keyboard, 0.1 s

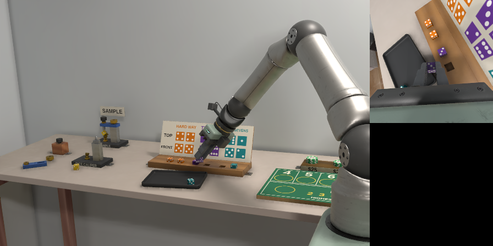R 30 509 1605, -58 78 23, 65 27 71, 17. Base. Camera 1374, -1 24 97, 100 5 0

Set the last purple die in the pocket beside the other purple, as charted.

> d6 f1 w5 i5 q4 l1 x17
